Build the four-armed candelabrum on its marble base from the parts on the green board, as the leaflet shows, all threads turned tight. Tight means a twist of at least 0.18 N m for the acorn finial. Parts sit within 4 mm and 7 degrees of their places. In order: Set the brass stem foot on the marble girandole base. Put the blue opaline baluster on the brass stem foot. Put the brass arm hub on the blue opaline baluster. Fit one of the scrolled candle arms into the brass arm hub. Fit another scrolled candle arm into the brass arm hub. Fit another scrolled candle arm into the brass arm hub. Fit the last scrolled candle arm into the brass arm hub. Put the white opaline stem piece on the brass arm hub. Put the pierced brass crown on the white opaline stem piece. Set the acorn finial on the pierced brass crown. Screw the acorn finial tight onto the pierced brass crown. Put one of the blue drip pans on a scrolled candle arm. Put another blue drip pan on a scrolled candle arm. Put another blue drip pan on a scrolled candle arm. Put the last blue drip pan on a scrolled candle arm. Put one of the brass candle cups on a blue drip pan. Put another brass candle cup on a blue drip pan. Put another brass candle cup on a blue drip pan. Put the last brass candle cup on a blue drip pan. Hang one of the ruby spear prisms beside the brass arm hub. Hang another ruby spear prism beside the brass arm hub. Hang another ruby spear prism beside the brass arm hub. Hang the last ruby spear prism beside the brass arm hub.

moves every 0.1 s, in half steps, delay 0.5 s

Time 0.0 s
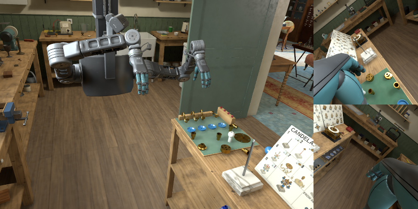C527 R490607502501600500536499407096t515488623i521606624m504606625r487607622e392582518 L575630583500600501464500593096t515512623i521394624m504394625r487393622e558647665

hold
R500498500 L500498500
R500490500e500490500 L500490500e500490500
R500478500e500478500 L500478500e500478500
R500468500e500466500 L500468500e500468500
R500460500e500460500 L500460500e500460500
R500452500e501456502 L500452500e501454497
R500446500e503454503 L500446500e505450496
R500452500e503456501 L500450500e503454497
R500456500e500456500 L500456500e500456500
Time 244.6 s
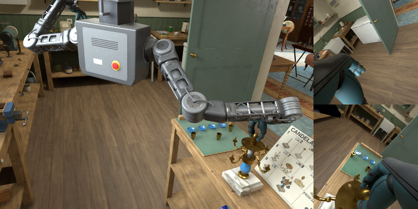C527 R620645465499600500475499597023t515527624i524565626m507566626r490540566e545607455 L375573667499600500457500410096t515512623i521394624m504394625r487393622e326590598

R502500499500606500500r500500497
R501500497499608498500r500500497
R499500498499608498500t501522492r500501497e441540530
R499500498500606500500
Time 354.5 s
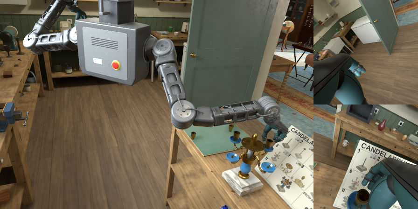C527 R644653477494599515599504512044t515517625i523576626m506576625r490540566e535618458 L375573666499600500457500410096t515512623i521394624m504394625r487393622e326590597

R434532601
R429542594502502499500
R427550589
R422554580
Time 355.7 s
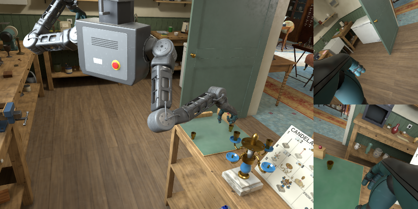C527 R606669534497599516599502510044t515517625i523576626m506576625r490540566e513631466 L375573667499600500457500410096t515512623i521394624m504394625r487393622e326590597

R431542505502500499500e497470475
R456528502e502480484
R480512499e503490492
hold
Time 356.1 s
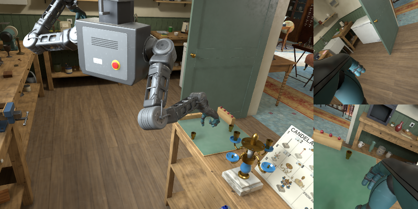C527 R586681543498598517600501510044t515517625i523576626m506576625r490540566e504626462 L375573667499600500457500410096t515512623i521394624m504394625r487393622e326590597

hold
R503518512e520512507
R505538524498500501500e524528518
R507546529e521536526
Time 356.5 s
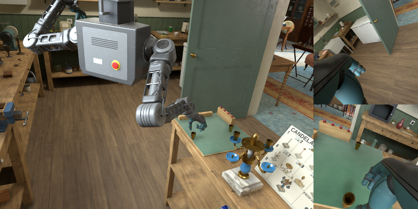C527 R571690545498598518600500509043t515517625i523576626m506576625r490540566e503620457 L375573667499600500457500410096t515512623i521394624m504394625r487393622e326590597

R503546525e521528522
R501542514e518520514
R503532507e509514512
R499518503e501508508
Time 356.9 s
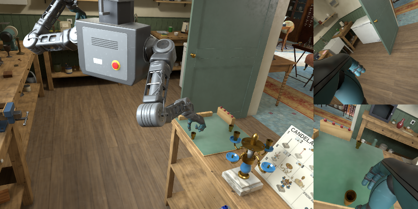C527 R570692546498598518600500509043t515517625i523576626m506576625r490540566e504620457 L375573666499600500457500410096t515512623i521394624m504394625r487393622e326590597

R499506503e499502503
hold
hold
R499500498499502498500t500505500i500494500m500496501
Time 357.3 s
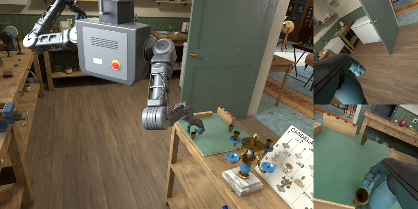C527 R571701551498598517600500509043t515517625i523576626m506576625r490540566e508626462 L375573667499600500457500410096t515512623i521394624m504394625r487393622e326590597

hold
R500500500t500505500i500494500m500495500
Rt499505500i500494500m500494500
Rt499505500i500494500m500494500
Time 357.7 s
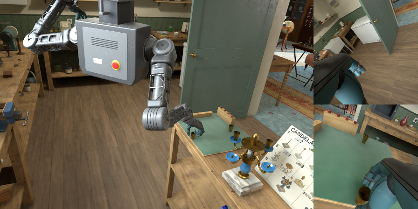C527 R571704551498598517600501509043t515517625i523576626m506576625r490540566e509627463 L375573667499600500457500410096t515512623i521394624m504394625r487393622e326590597

Rt500505500i500494500m500495500
Rt500505500i500494500m500494500
Rt500500499i500498500m501494500
Rt500500499i500499499m501494499
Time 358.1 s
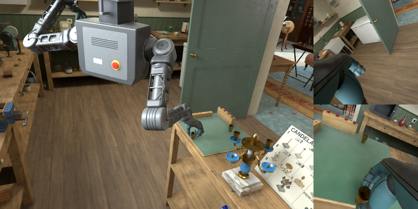C527 R571704551499599517600500508034t516522625i523570626m506572626r490540566e508627463 L375573667499600500457500410096t515512623i521394624m504394625r487393622e326590597

Rt501508498i500495498m500498498
Rt501515497i499493498m499498498r500500497
Rt501515497
Rm500496498r500500497
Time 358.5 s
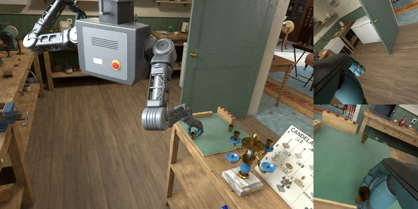C527 R571704551499599517600500508024t515526625i524564626m506565626r490540566e508627463 L375573667499600500457500410096t515512623i521394624m504394625r487393622e326590597

Ri499492498m500495498r500500497
R500494500
R500472500r500500497
R504446500t502513497r500501497
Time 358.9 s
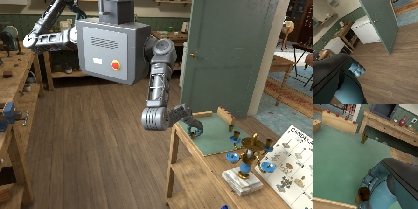C527 R571704551499599517600500508022t515526624i524563625m506563625r490541565e508627463 L375573667499600500457500410096t515512623i521394624m504394625r487393622e326590597

R530424510m500494498e535488486
R559414518r500501498e564496492
R580410523t502515497i498492498r500501498e577502500
R585410519500498500500e579500505
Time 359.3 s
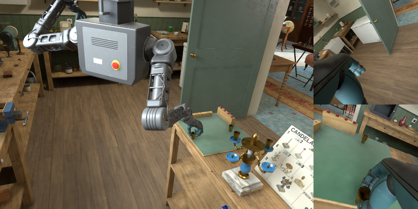C527 R571703551499599517600500508021t514527624i524563626m506563625r490541561e508627463 L375573667499600500457500410096t515512623i521394624m504394625r487393622e326590597

R584408512t502515496i498491497r500501499e578496508
R586406505e576492507
R585406497499500498500e569486507
R583406491t503516495m500493497e564482505
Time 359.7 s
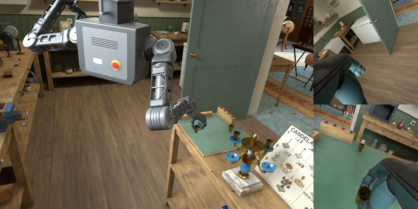C527 R577689553499598517600500508021t515527624i524563626m506563625r490542558e514625461 L375573667499600500457500410096t515512623i521394624m504394625r487393622e326590597

R577404483e555480504
R573402473t502516496e548480503
R565400464499498498500i499490497e539478500
R557400454e529480497
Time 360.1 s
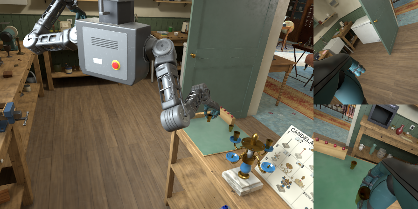C527 R595670555499598517600500509021t515527625i524563626m506563625r490543556e530625462 L375573667499600500457500410096t515512623i521394624m504394625r487393622e326590597

R540404437e506484489
R520416419e480490482
R492442402e443498475
R474466390e411512477
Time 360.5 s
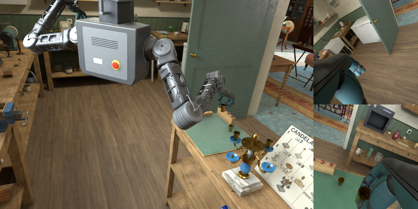C527 R611650552499598517600499509021t515527624i524563626m507563625r490543556e542621463 L375573667499600500457500410096t515512623i521394624m504394625r487393622e326590597

R469490381e395534496
R472506380e396534504
R479518379
R484526377499500498500
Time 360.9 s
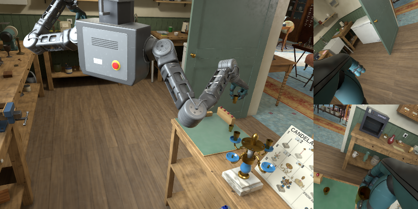C527 R620631539500598517599499510021t515527624i524563626m507563625r490543556e544617461 L375573667499600500457500410096t515512623i521394624m504394625r487393622e326590597

R485532379
R480536383
R474536384e441520525
R466538385e445522530
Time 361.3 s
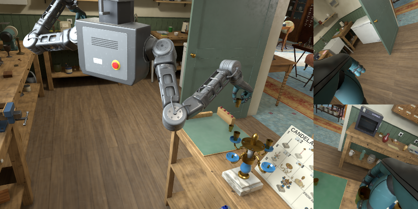C527 R614627516500598518599499510021t515527624i524563626m507563625r490543556e524622459 L375573667499600500457500410096t515512623i521394624m504394625r487393622e326590597

R457542390500498500500e445510524
R451540392e446500517
R449540402e462522534
R451544418e484544551
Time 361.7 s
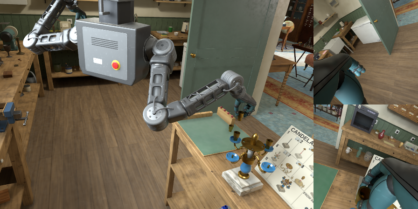C527 R610633490500598517599498510021t515527624i524563626m507563625r490543556e506623459 L375573667499600500457500410096t515512623i521394624m504394625r487393622e326590597

R471546447498500501500e506548554
R494544472e519540542
R505526490e515522522
hold
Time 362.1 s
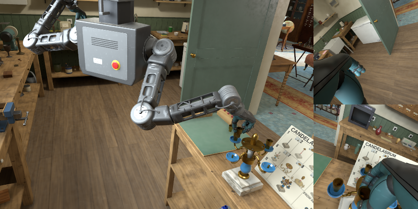C527 R601642467500598518599498511021t515527624i524563626m507563625r490543556e495626464 L375573666499600500457500410096t515512623i521394624m504394625r487393622e326590597

hold
Rt503516496m499494498
hold
hold
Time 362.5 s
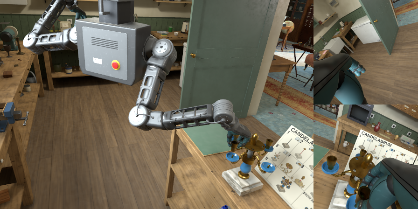C527 R595651455500598517599498511021t515527625i524563626m507563625r490543556e494634474 L375573667499600500457500410096t515512623i521394624m504394625r487393622e326590597

R502500499
R504502500502500499500e510510509
R504506500e517516515
R503508501e515516518
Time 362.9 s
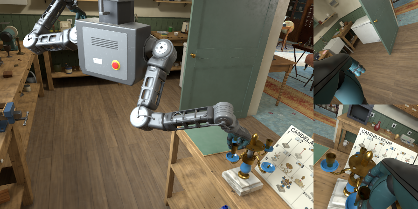C527 R595652455500599517599498511021t515527625i524563626m507563625r490543556e495635475 L375573667499600500457500410096t515512623i521394624m504394625r487393622e326590597

R500508500e513514516
R500508500e513514516
R500510500e513514516
R500510500e513512516
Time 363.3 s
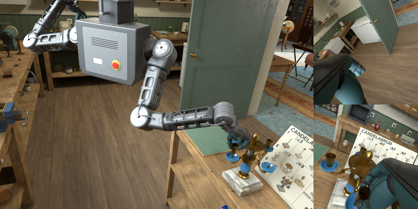C527 R595652454500599517599498511021t516527625i524563626m506563625r490543556e496636475 L375573666499600500457500410096t515512623i521394624m504394625r487393622e326590597

R500510500e514512518
R502508499e514512518
R502510499e513512516
R500510500e513512516
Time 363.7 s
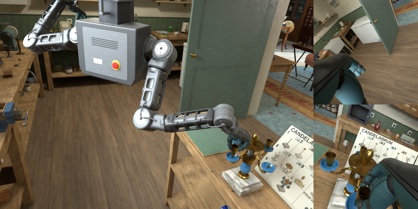C527 R596654455500598518599498511021t516527625i524563626m506563625r490543556e499639479 L375573667499600500457500410096t515512623i521394624m504394625r487393622e326590597

R500510500e510510515
R500510500
R500508500
Rt501516496
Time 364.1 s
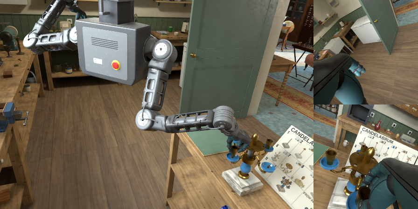C527 R596656455500598518599498511021t516527625i524563626m506563625r490543556e501642483 L375573667499600500457500410096t515512623i521394624m504394625r487393622e326590597

hold
hold
Rt501508498i499495499m500497499
Rt501500500i500500501m500499500
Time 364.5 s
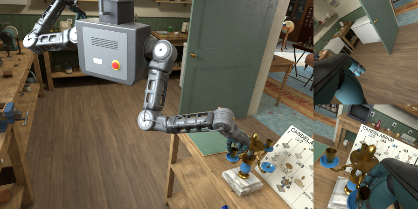C527 R596658455500598518599498511021t516527625i524563626m506563625r490543556e503644486 L375573667499600500457500410096t515512623i521394624m504394625r487393622e326590597

Rt500498500i500502500m500502500
Rt500496500i500504500m500504500
Rt500491500i500512499m500512500r500499502
Rt500491500i499512499m500512500r500499505
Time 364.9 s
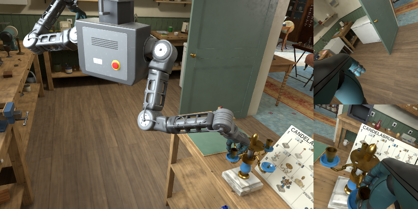C527 R596659455500598518599498511021t515527625i524563626m506563625r490543556e503644486 L375573667499600500457500410096t515512623i521394624m504394625r487393622e326590597

Rt500495500i499508500m500508500r500499505
Rt499500500i499502500r500499506
Rr500499505
Rr500499504
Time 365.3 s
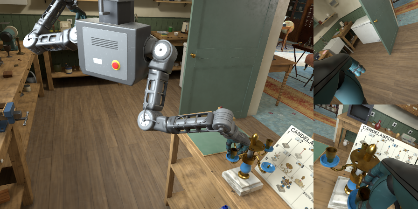C527 R596659455500598518599498511026t516524625i525565626m506565625r490543556e503644486 L375573667499600500457500410096t515512623i521394624m504394625r487393622e326590597

hold
hold
R500486500
R501458502
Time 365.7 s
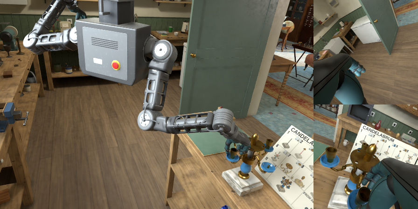C527 R596659455500598518599498511045t515517625i524577626m506576626r490541562e503644486 L375573667499600500457500410096t515512623i521394624m504394625r487393622e326590597

R514430508
R537410518
R558402533
R567402545501500502500
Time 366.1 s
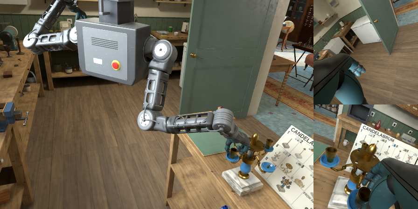C527 R596659455500598518599498511043t515518625i523576626m506576626r490540566e503644486 L375573667499600500457500410096t515512623i521394624m504394625r487393622e326590597

R568416559
R572432575e581484488
R574454591
R573472600
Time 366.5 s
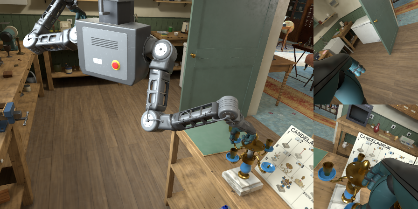C527 R600644457500598518599498511043t515518625i523576626m506576626r490540566e507642481 L375573667499600500457500410096t515512623i521394624m504394625r487393622e326590597

R569488604500502500500
R566496608
R563500613
R560500614
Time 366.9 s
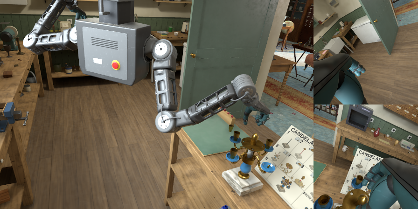C527 R615627471499598518599499511043t515518625i523576626m506576626r490540566e523637474 L375573666499600500457499410096t515512623i521394624m504394625r487393622e326590597

R556498616
R551498615
R548500617
R543500621
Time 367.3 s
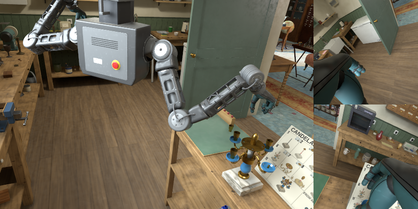C527 R630625493499598518599499510043t515518625i523576626m506576626r490540566e537636477 L375573667499600500457499410096t515512623i521394624m504394625r487393622e326590597

R538508620
R535522617500502500500
R527548608e529494530
R516574595e508508525
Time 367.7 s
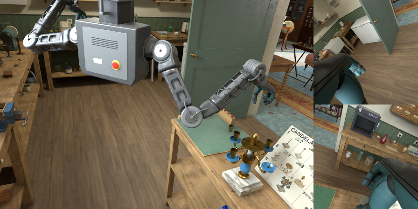C527 R641625517499598518599499510043t515518625i523576626m506576626r490540566e549633482 L375573667499600500457499410096t515512623i521394624m504394625r487393622e326590597

R504598576502500499500e486522520
R491614559
R485618549
R479622545
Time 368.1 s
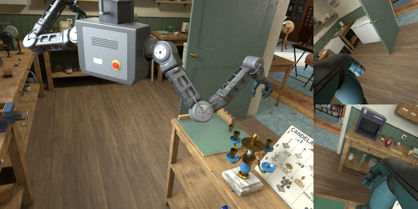C527 R649628541499598517600500509043t515518625i523576626m506576626r490540566e560630489 L375573667499600500457499410096t515512623i521394624m504394625r487393622e326590597

R474618544
R470618544501500502500
R469614542
R468606540
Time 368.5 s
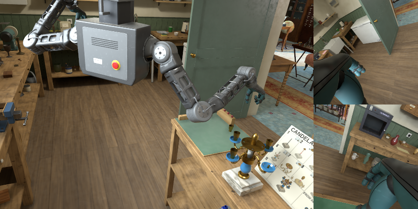C527 R650648557499598518600500509043t515518625i523576626m506576626r490540566e560633494 L375573667499600500457500410096t515512623i521394624m504394625r487393622e326590597

R469590536
R473568525e477514513
R484540515e487506505
R495518504e494502502
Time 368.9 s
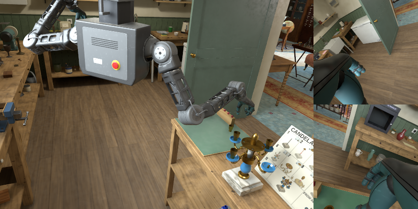C527 R644672566498598518600501509043t515518625i523576626m506576626r490540566e551640498 L375573667499600500457500410096t515512623i521394624m504394625r487393622e326590597

Re498500501
R500500500
hold
R500510506500502500500
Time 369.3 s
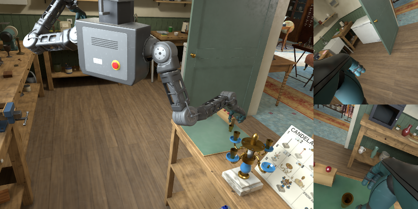C527 R638690573498598518600501510043t515518625i523576626m506576626r490540566e545644502 L375573667499600500457500410096t515512623i521394624m504394625r487393622e326590597

R501528519
R500542528
R502546527
R501544519
R501538513
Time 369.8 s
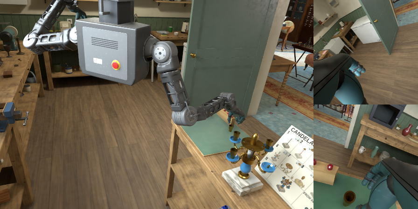C527 R638691573498598518600500509043t515518625i523576626m506576626r490540566e545645503 L375573667499600500457500410096t515512623i521394624m504394625r487393622e326590597

R500526506
R501512502
hold
hold
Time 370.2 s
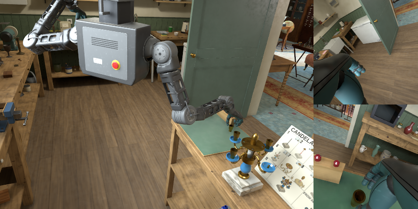C527 R638699578498598518600501509043t515518625i523576626m506576626r490540566e545646508 L375573667499600500457500410096t515512623i521394624m504394625r487393622e326590597

R499502498t500506500i500494500m500495500
R499502498501500502500
Rt500506500i500494500m500495500
Rt500505500i500494500m500495500
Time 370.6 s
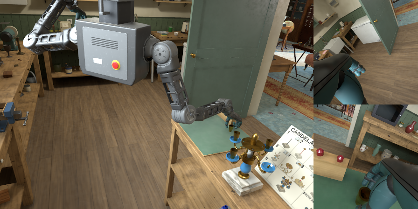C527 R638704579498598518600500509043t515518625i523576626m506576626r490540566e545646510 L375573667499600500457500410096t515512623i521394624m504394625r487393622e326590597

Rt500505500i500494500m500495500
Rt500505500i500494500m500495500
Rt500506500i500494500m500494500
Rt500501500i500499500m500494500
Rt500505499i500496499m500499499
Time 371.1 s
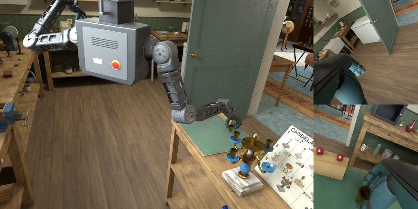C527 R638704579497598518600501509032t515523625i523570626m506571626r490540566e545646510 L375573667499600500457500410096t515512623i521394624m504394625r487393622e326590597

Rt501511497i499494498m500497498r500500499
Rt501514496i499493498m500496498r500500497
Rm500495498
Ri499492498m500494498r500500497
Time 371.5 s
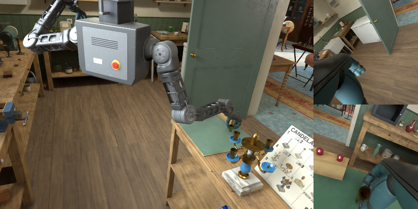C527 R638704579497598518600501509023t515527625i524565626m506565626r490540566e545646510 L375573667499600500457500410096t515512623i521394624m504394625r487393622e326590597

Rt501513497r500500497
R500496500
R500472500r500500497
R501446491m500493498
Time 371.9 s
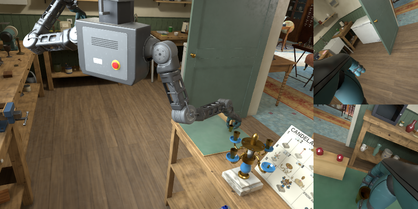C527 R638704579497598518600501509021t515528625i524564626m506565625r490540565e545646510 L375573667499600500457500410096t515512623i521394624m504394625r487393622e326590597

R501428463t502514496r500501497
R496424431500498500500
R494424408t502516495i498492497r500501498
R494424402t502517495i498491497m499492497r500501499e487478417
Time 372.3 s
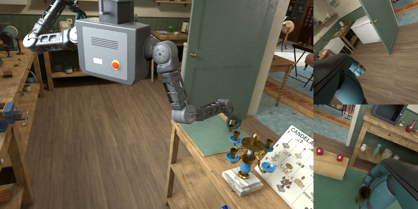C527 R638704579497598518600501509021t515529625i524563626m506565625r490540561e545646510 L375573667499600500457500410096t515512623i521394624m504394625r487393622e326590597

R494424403e486474420
R494424402r500501499
R496426401501498502500
R496426401
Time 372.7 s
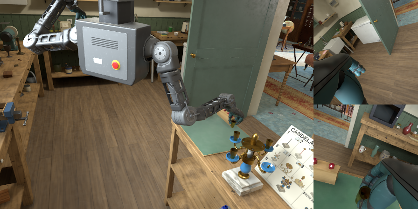C527 R638691572498598518600501509020t515529625i524563626m506565626r490541557e544645502 L375573667499600500457500410096t515512623i521394624m504394625r487393622e326590597

R496426401
R494426402
R494426402
R496424401500498500500
